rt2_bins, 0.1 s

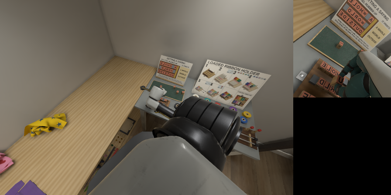R 299 -430 89, 0 0 -100, 35 -94 0, 6, tips 15 32 123, 15 61 125, 7 45 63, -10 42 56, -22 42 51. Base. Head -44 55. Camera 40 -55 737, 41 -40 -82, -70 -71 0

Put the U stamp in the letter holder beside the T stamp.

0 112 135 123 128 127 127 255 128 128 128 128 128 128 128 128 128 128 128 128 128 128 128 128 128 128 128 128
